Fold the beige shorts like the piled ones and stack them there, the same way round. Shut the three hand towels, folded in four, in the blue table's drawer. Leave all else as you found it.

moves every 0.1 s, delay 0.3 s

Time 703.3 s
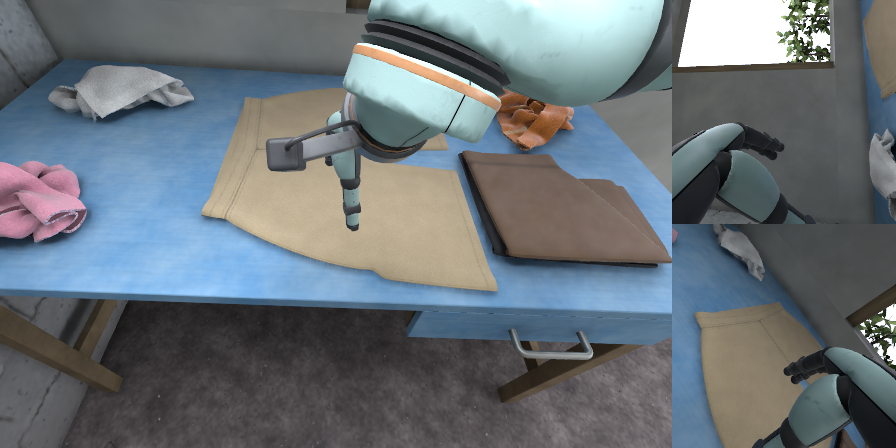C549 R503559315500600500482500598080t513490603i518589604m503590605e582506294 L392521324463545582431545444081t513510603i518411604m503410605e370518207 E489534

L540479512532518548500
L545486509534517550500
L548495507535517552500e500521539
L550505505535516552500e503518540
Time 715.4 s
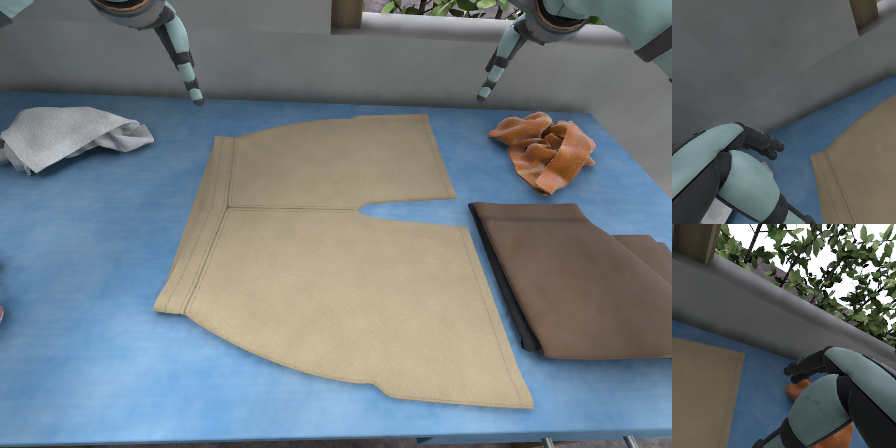C550 R560555368481598509545500589080t513490603i518589604m503590605e605538290 L455552354516599506539500408081t513510603i518411604m503410605e404527278 E489534

R500516497e501522507 L499516497e496514505
R500514496e501522507 L500514496e497514505
R500510497e501521507 L500511497e497512504
R500506497e500519507 L500506497e498510503
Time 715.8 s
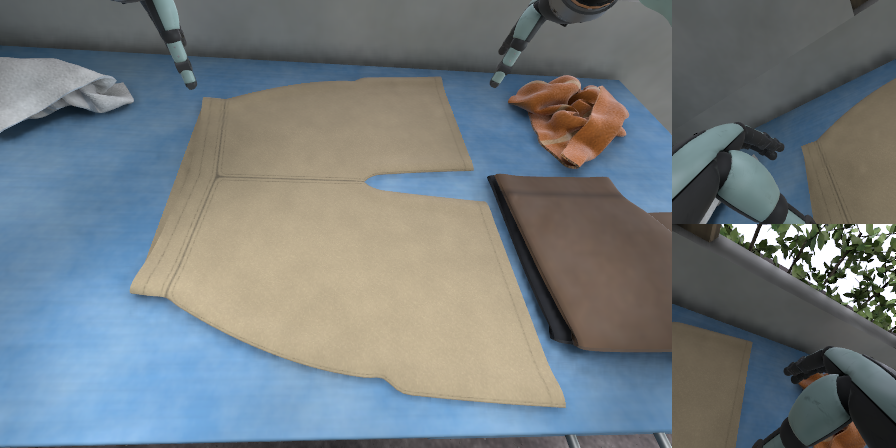C554 R562552360481598509546501589080t513490603i518589604m503590605e609534283 L456550347516599506539499408081t513510603i518411604m503410605e403517272 E489534

R499498496501500500500 L500497496501500500500e500501500
R500494496
R500495496
hold
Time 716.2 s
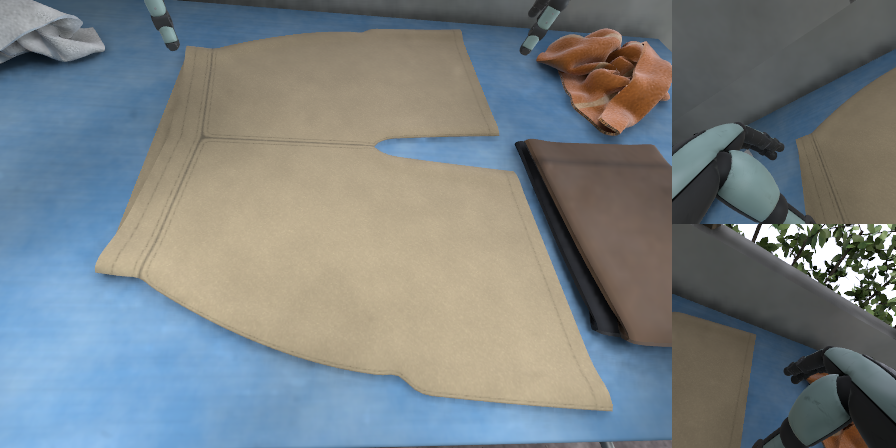C558 R564543352481598509546501589080t513490603i518589604m503590605e611527276 L458541339516599506538499408081t513510603i518411604m503410605e403506265 E489534

hold
R498502511 L498502508499499500500
R497502521499501500500t500508502i500495501m500497500 L497502516499498500500t500492502i500505501m500503500
R496504531t500502501i500498501m500498500 L496505523499497501500t500498501i500502501m500502500
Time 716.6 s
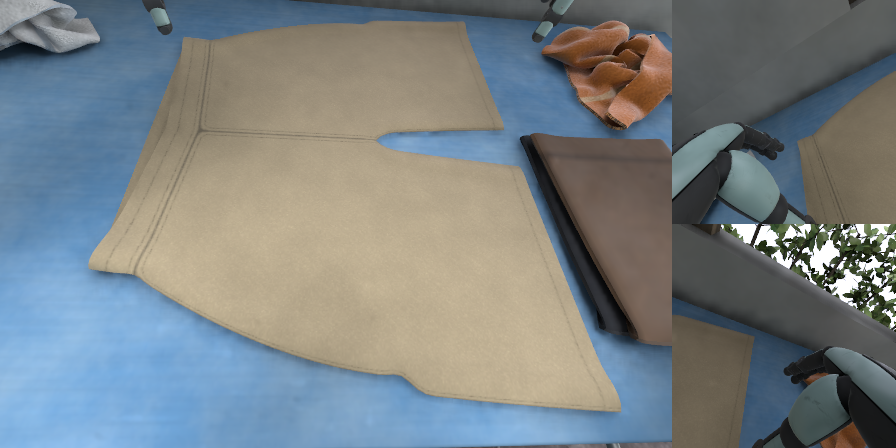C558 R564542352481598510546500589080t513490603i518589604m503590605e611527277 L458540339516599507538500408081t513510603i518411604m503410605e403506265 E489534

R495507539499501500500t500504501i500494501m500495500 L495509528498497502500t500496501i500506501m500505500
R494511542499502501500t500505500i500494500m500495500 L495512529498496501500t500495500i500506500m500505500
R494513541499502501500i500492500m500493500 L495514528499496501500i500508500m500507500
R494514538500502500500t500505500i500496500m500494500 L495516525499496502500t500495500i500504500
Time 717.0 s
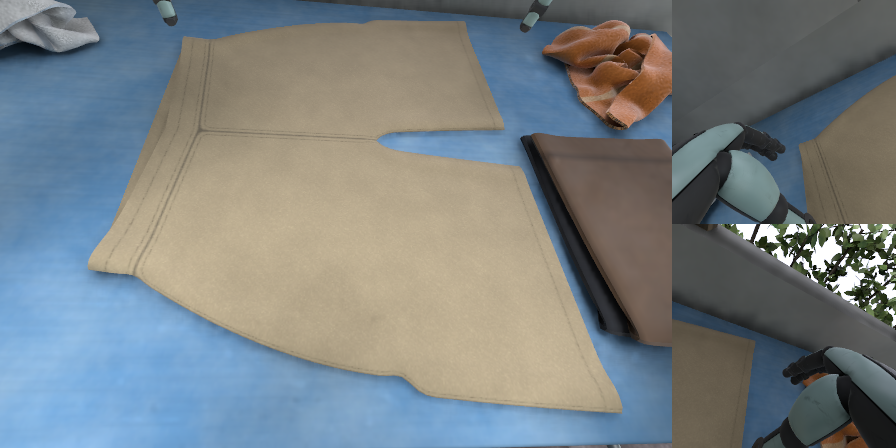C558 R563544363481598508547502588080t513494604i518586605m503588605e602530285 L457542347514599505541498409081t513506604i518414605m503412605e410508270 E489534

R495516536500502500500t500506500i500495500m500493500 L495518523499496502500t500494500i500504500m500507500
R495518535i500495500 L495520521500497501500i500505500
R494520532501501499500t500507500m500493500 L495522518500498501500t500494500m500507500
R494519525501501499500t500504500i500496500 L495521513i500504500m500505500
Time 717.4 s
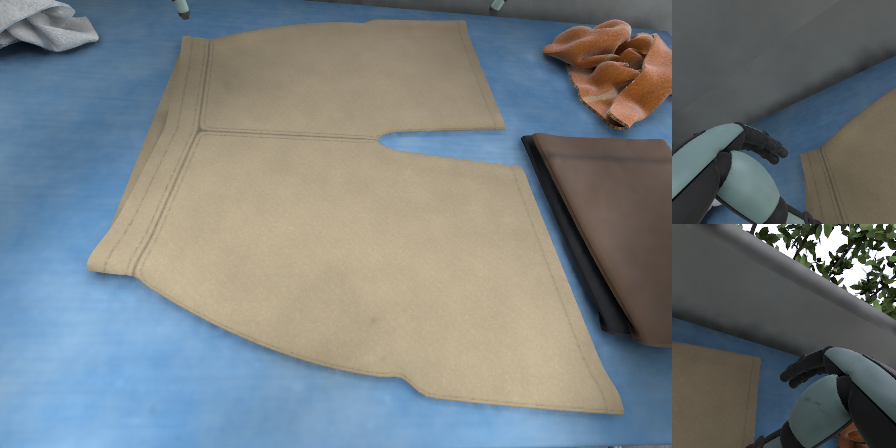C558 R561551381479598505549506587068t513499605i518578605m504580605e587533295 L455549359512599502547496412068t513501605i518422605m504419605e420513276 E489534

R496517519t500504500i500495500m500495500 L496520509t500496500i500505500m500505500
R496516516t500504500i500495500m500495500 L496518507t500496500i500505500m500505500
R497512510i500496500m500495500e451488504 L497517506t500496500i500504500m500505500
R499505501t500504500e471493501 L497516505t500496500
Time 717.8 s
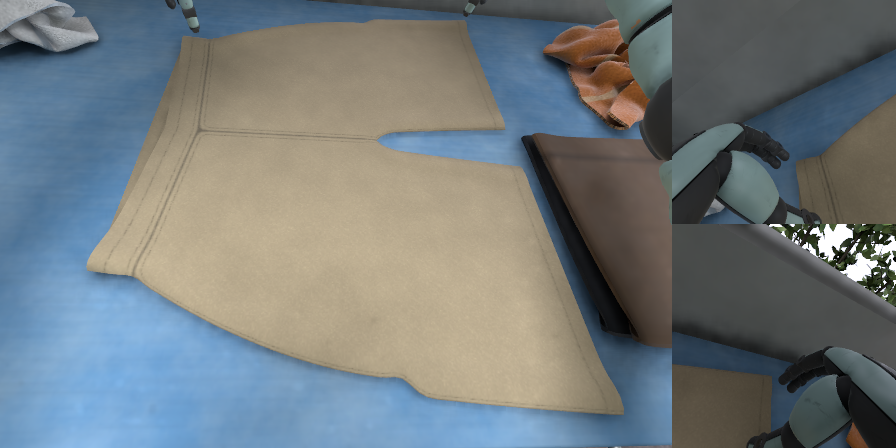C558 R559560394479598504550507586055t513505605i518573605m504573605e571533300 L454559367511599501549495413056t513495605i518427605m504426605e425519279 E489534

Rt500510499i500493499m500497499 L498511502t500491500i500506500m500503500
Rt501523496i500484498m500493499 Lt501478497i500515498m500507499
Rt500504500i500497500m500498500 Lt500496500i500503500m500502500
Rt500494501i500506501m500502501 Lt500505500i500495500m500499500
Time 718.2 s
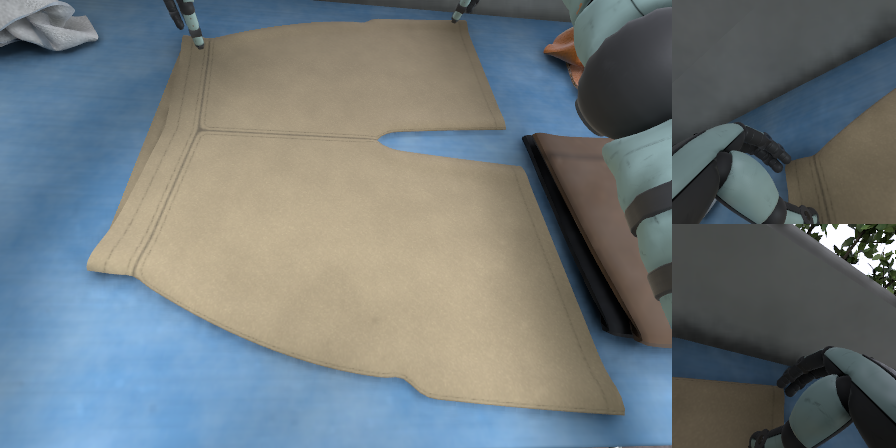C558 R559564399480598505550506586046t513509605i518568605m504568605e559529301 L453567370511599501549496413047t513491605i518431605m504431605e427524280 E489534

Ri500510501 Li500491501
hold
Rm500501500
R499501494501499501500 L499499498m500499500
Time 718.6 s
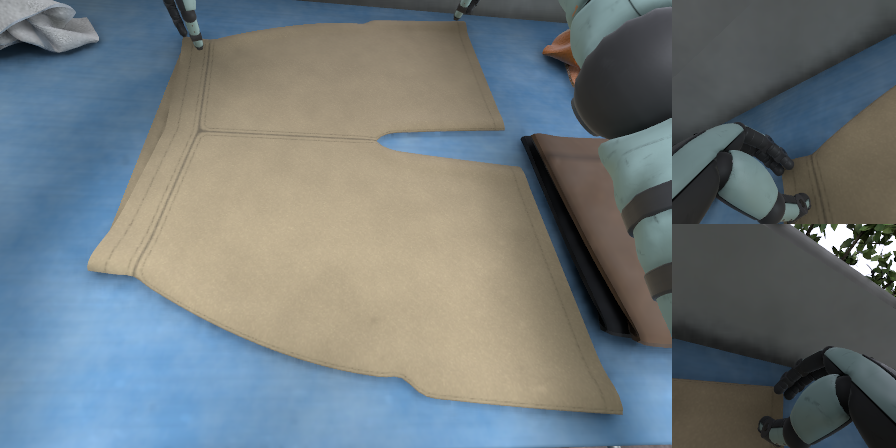C558 R559564399480598505551506586037t513516605i518565605m504567605e558529302 L453567371511599502549496413037t513484604i518435605m504434605e427524281 E489534

R498503494501498504500 L499501498499500501500
R499506494502497507500 L500502497
R499508494503496510500 L501503497498500502500
R499508494503496509500 L500504497498500502500
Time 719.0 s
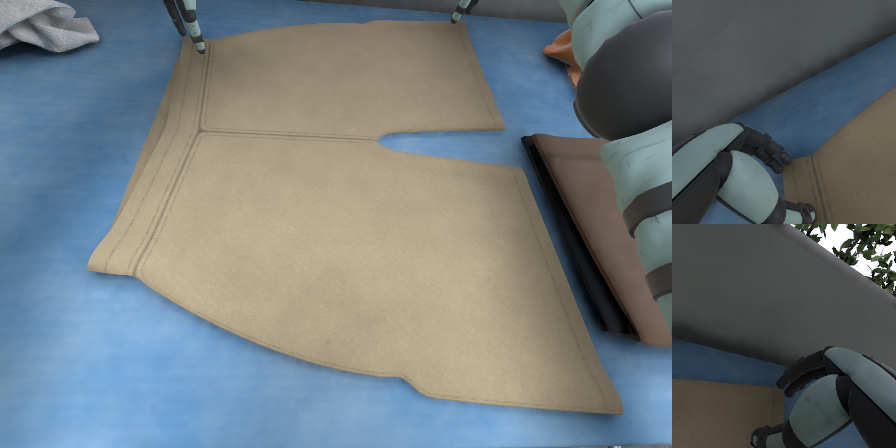C558 R559565399479597506550506587044t513511605i518568605m504568605e563532302 L453567371511599501549496413044t513489605i518432606m504432605e427525281 E489534

R499507495502497507500 L500504497499500502500
R499505496501498504500 L499504497
R499503497 L499503498
R500503496 L499502498
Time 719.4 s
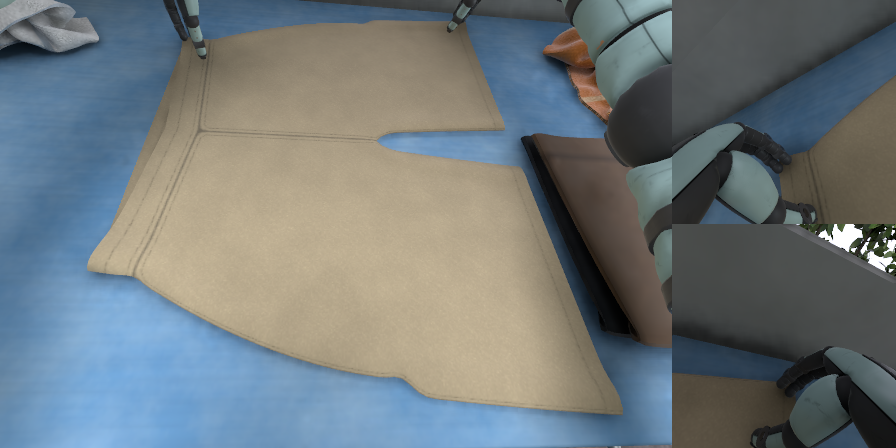C558 R558569398467594508544508589044t513511605i518568605m504568605e574538300 L453570370508600499549495413045t513489605i518432606m504432605e429525281 E489534

hold
hold
R499500497
hold
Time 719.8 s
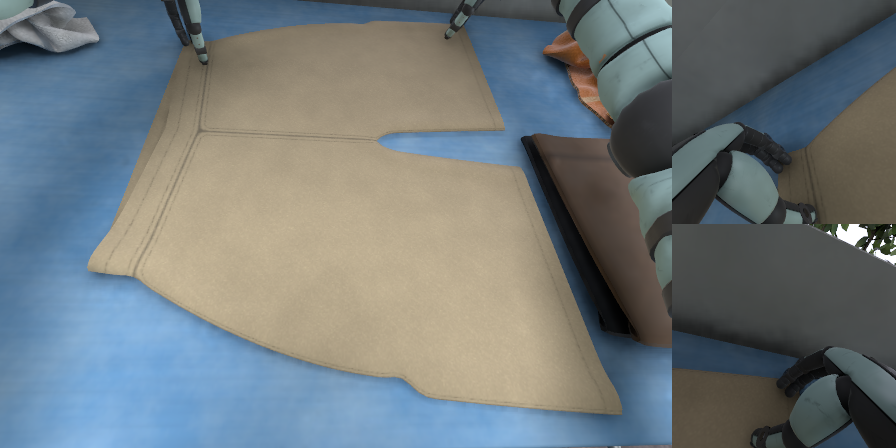C558 R558571398464593508543508590044t513511605i518568605m504568605e575540300 L453571370507600498549495413045t513489605i518432606m504432605e429526281 E489534

Rm499500500
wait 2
R499500497501500498500m499500501 L500500498
R499500497502500496500 L500500498501500500500
R499500497502500496500 L499500498501500501500
R499500498502500495500 L499500498501499501500
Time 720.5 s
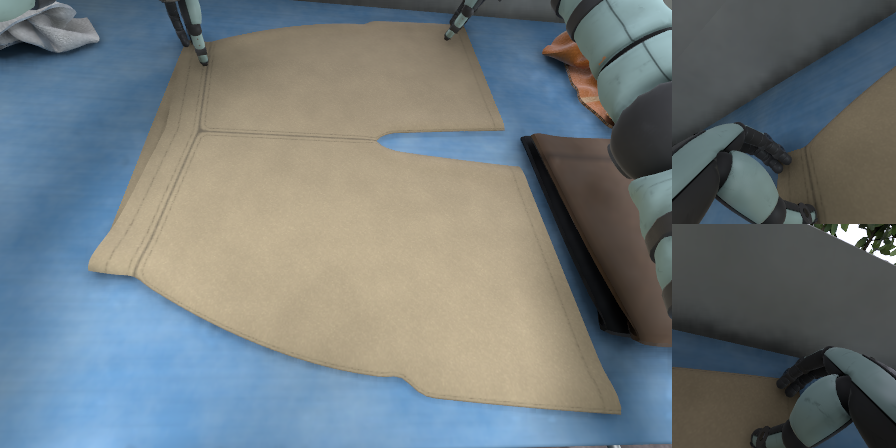C558 R558571399465593509543508590044t513511605i518568605m504568605e575540300 L453571370507600499549495413045t513489605i518432606m504432605e429526282 E489534

R499500498502500494500 L500500497502499501500m499500501
R499500498503500494500 L499501497502500501500
R499500498503500494500m500502501 L499501498
R500500498502500495500 L500501498501500500500
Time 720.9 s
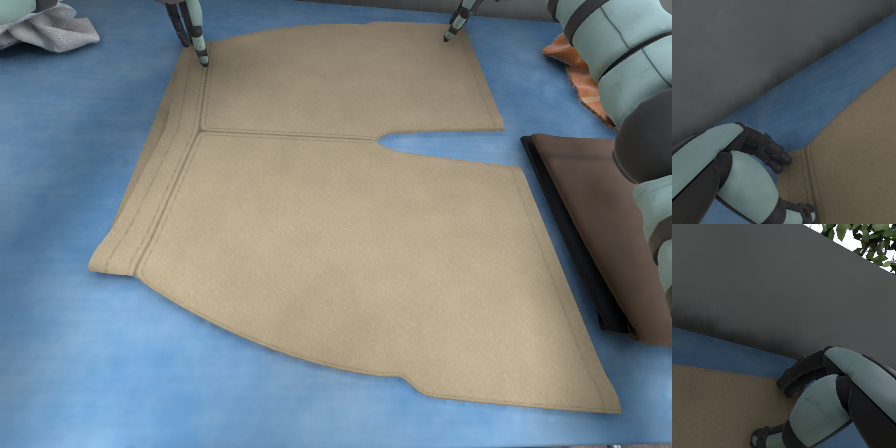C558 R558571399472595512543501590044t513511605i518568605m503567605e576541300 L453572370506600501550498413045t513489605i518432606m504432605e428526281 E489534

R500499498501500497500m500503500 L499501498501500500500i500499499
R500499498501500498500t499500499 L499501498t499500500
L499501498500500500500
Lt499501500
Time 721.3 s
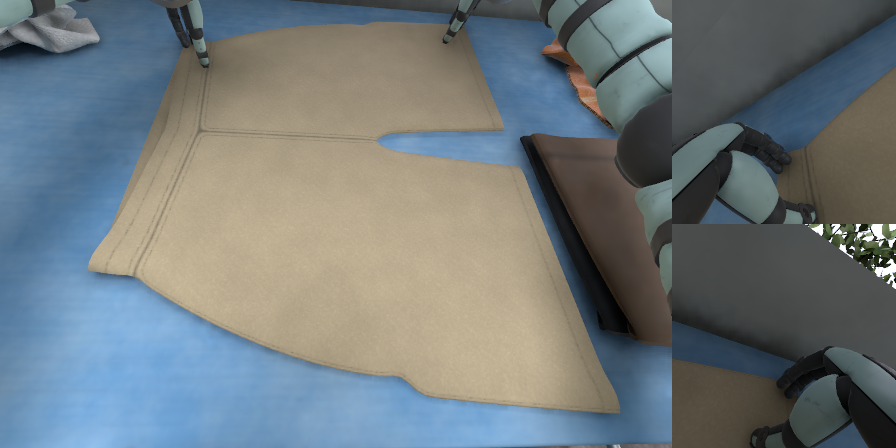C558 R558572399480597515543495590044t514510605i518568605m503567606e577542299 L453572370505600503550501413044t513489605i517432606m503432605e427526281 E489534

R499499499t498501500 Li500500501
Rt497501500 Lm500499500
hold
R499500497t499506500i500496500m500498500 Lt500495500i500503500m500502500
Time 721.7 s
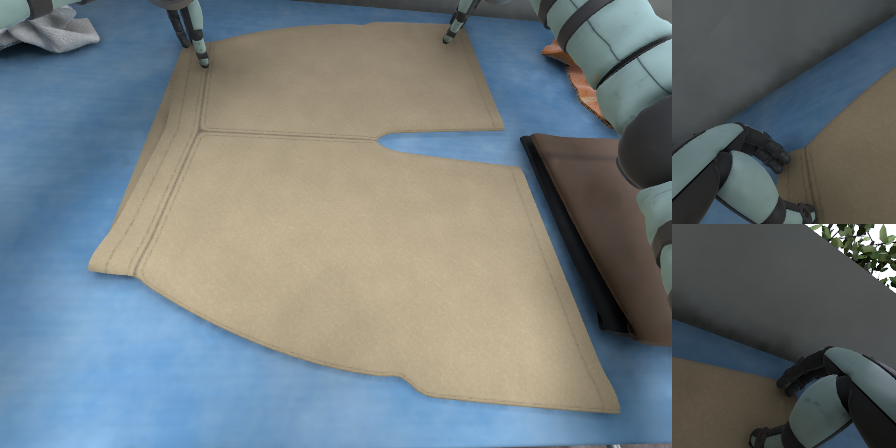C558 R558572399481597516543494590046t514510604i518568605m503569605e577542299 L453572370504600504549501413045t513489605i518431605m503432605e427526281 E489534

Rt500520497i500488498m500493499 L500501498t501484498i500510499m500506499
R499501497t502534490i499478495m500488497 L501500497t502471493i500519497m500511498
R499501496t504542483i499473491m500484496 L501500496t504459483i499527492m500516496
R498500496t503530486i500479493m500485496 L500500497t503467485i499523492m500515496
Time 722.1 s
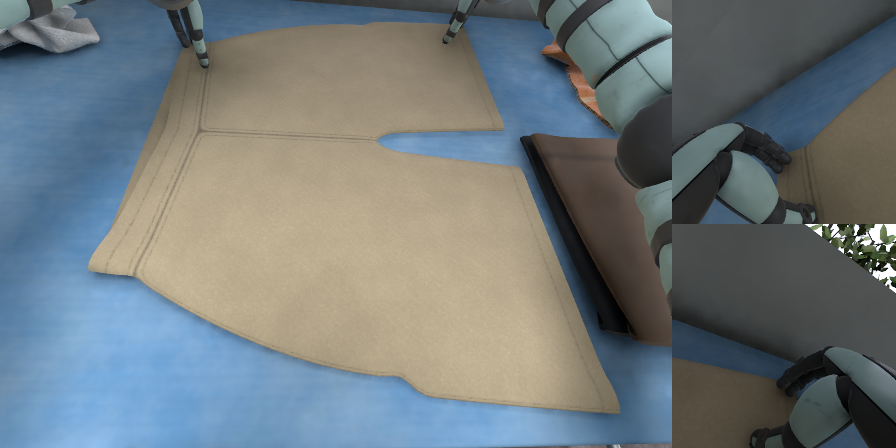C558 R558572399481597516543494590043t514511604i518566605m503569605e578542299 L453572370504600504549501413043t513488605i518433605m503432605e427526281 E489534

R498498496t501510497i500491498m500490499 L500499496t501486494i500512496m500511498
R499498495t500503500i500493498m500496500 L501498496t500496499i500507498m500504500
R499498495t499492505i499501501m500504503 L501498496t500507504i501500500m500497502
R498498496t498482506i500508502m500508503 L501498496t499518507i500493502m500492503
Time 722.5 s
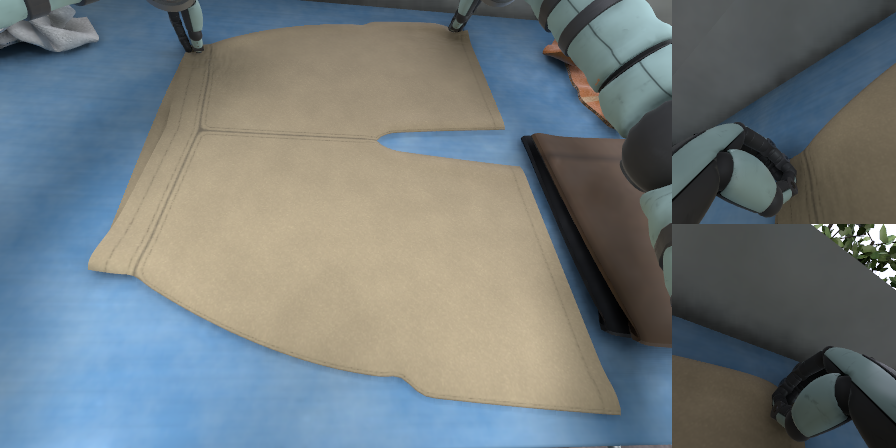C558 R557573398481597516543494590000t515543596i518548602m503552601e579542298 L453572369505600503549501413000t515457596i516452602m503449601e426525280 E489534

R498498496t498479507i501510503m500508504 L500499496t498522507i501490503m500491503
R499499496i501507502m500505503 L500499496t498516505i500493503m500495503
R499500496t499487503m500504503
R498500496t499491502i500498500m500501502 L500500497t500502501i500501501m500502501
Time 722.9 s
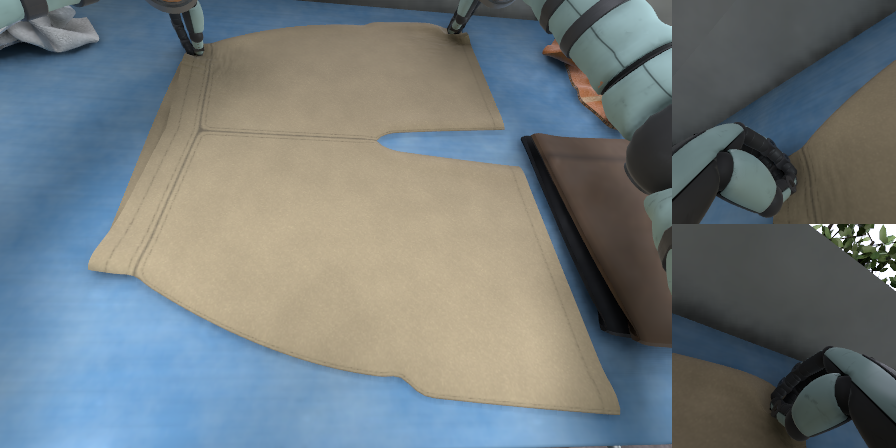C558 R557572397481597516543494590006t514534601i517552604m503554603e580542298 L454572368504600503549501413006t514466601i517449603m503446603e425525281 E489534

R498501497 L501501497
R498501497t499498501 L501501497t500499500i500501500m500501500
R498501496t501512497i499493498m500496499 L501501497t501485496i500510497m500505498
R498501496t503526489i499484494m500491496 L501501496t503471488i499519492m500510496
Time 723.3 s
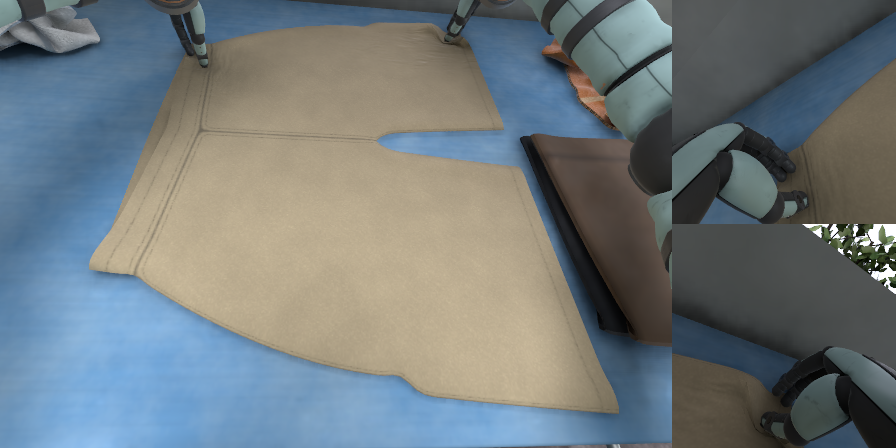C558 R557572396481597516543493590017t513525604i518556605m504555605e581543298 L454572368504600504549501413020t513477604i517444606m503444605e425525281 E489534

R498501496t505537479i499476489m500486494 L501501496t506462478i499527487m501514494
R498500496i499480490m500488495 L501499496t505471481i499520489m501512495
R498499495t504523485 L501499496t505474483i500521489
Ri499480490m501494498 L501499496t505474483m500509496
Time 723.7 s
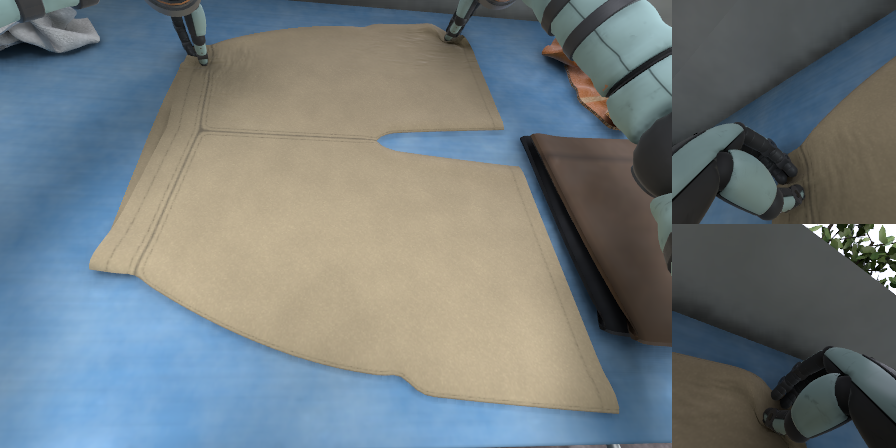C558 R556572395481597516543494590000t514539600i517547602m504549603e582543298 L455572367504600503549501413000t513464601i517453603m503450603e424525280 E489534

Rt500486507i499505503m500505505 Li499522488m500510496
Rt500490507i499502503m500502504 Lt505473482
Rt500492506i500500502m500501504 Lt505472481i499523487m500511495
Rt499498503i500495500m500499502 Li499523488
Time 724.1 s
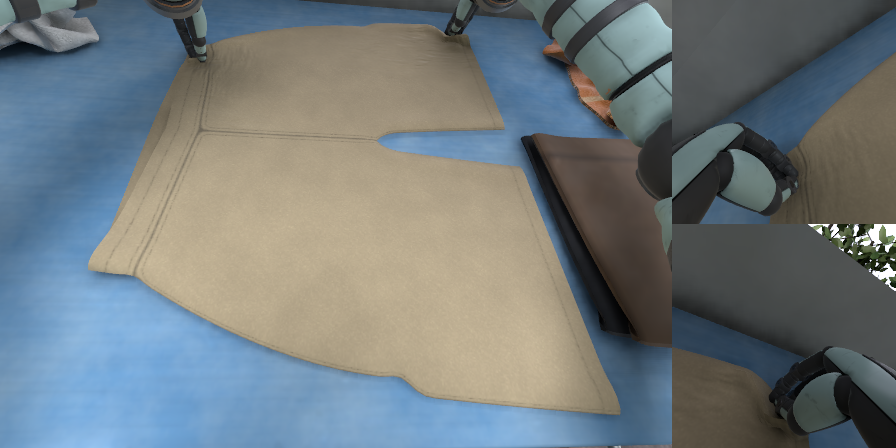C558 R556573394481597516543494590000t513545598i518546603m504543601e583543297 L455572366505600503549501413000t513461600i517453603m504452603e423524280 E489534

Rt499502501i500494500m500498502 Lm499511495
Rt499504500i500494500m500497501 Lt505471480
Ri500493499m500497501 Lt505469479i498522487m500511495
Ri500492497m500497500 Li498522487m501511495
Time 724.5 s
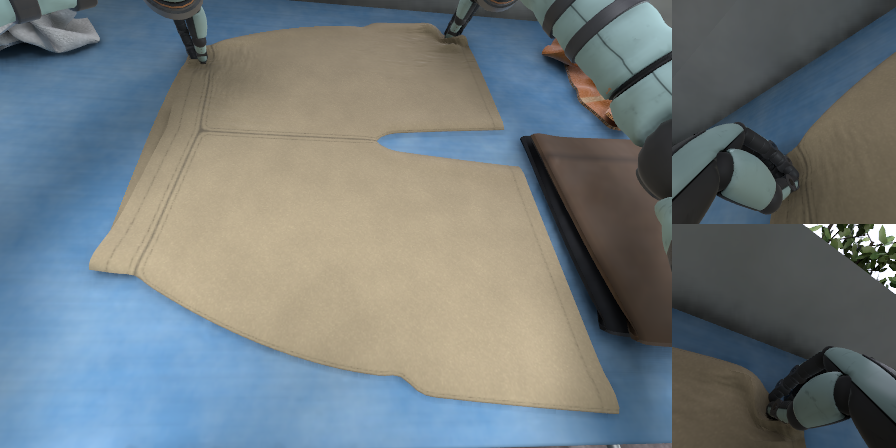C558 R556572395481597516543494590000t513537604i518547606m504542604e583543297 L455572366505600503549501413000t514462601i518455603m505453603e424524280 E489534

Rt502521492i498485494m500496498
Rt505536480i497477488m501491494 Li498522487m501510495
Rt507545469i496471482m501488491 Lt507478484i498517490
Rt508541471m501489493 Lt506484489i499513492m502505498
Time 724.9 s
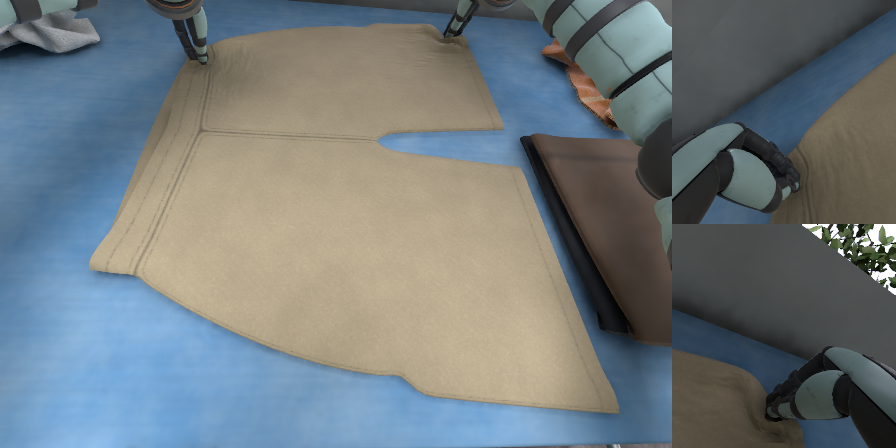C558 R556572395481597516543493590000t513536606i519543606m504539605e583543297 L455572366505600503549501413000t512458600i518459603m502455603e424524280 E489534

R499499498 L499497498t506486491
R499495498t509533475 L499495498t506486490m501505498
R499492497i497475484 L500492498i499513492
R500490497t509531476 L500489498m500507496
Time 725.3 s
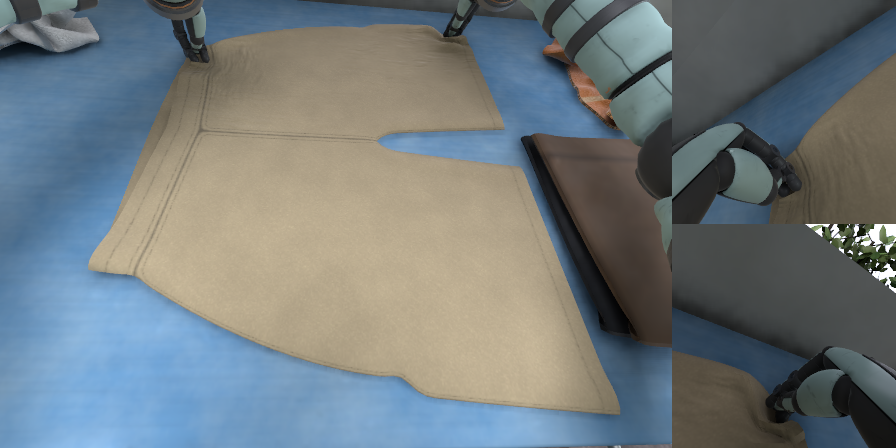C558 R556573394481597516543494590000t511549601i518540605m504534600e583543297 L455572366505600503549501413000t512446594i517466600m503460601e423524280 E489534

R500489498t509530477i497476485m500495497 L499489498
R499491498t506519487i498484491m500500499 L499492498t506487490
R499493498t503501499i499495498m500505503 L499495499
R499495498t502482503i500509501m499515505 Lt503489491
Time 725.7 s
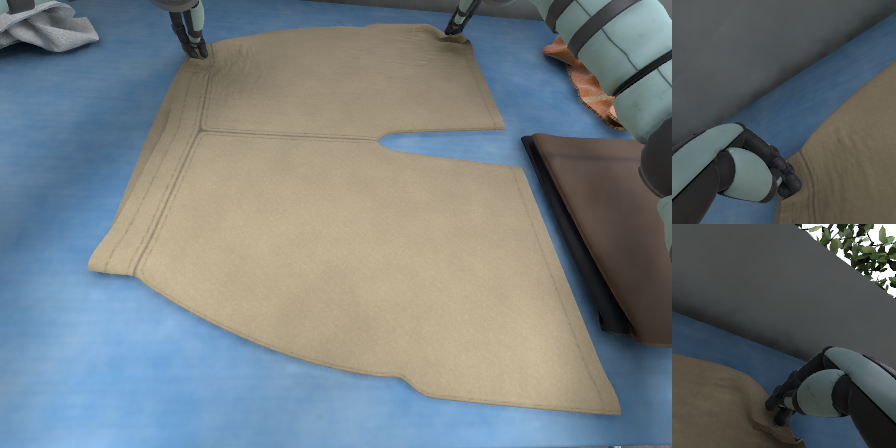C558 R556570394481597516543494590000t511549601i518539604m504533600e583542297 L455569366505600503549501413000t513445594i517467600m504460601e424522279 E489534

Rt502487503i500504501m499510505
R499497497t501483503i500508500m499513504 Lt502491495i499511493m499504498
R498497496t501486504i500505501m499512506 Lt501497499i500507495m499501499
R498497496t501481504i500511501m499513505 Lt500502504i500502498m499499501
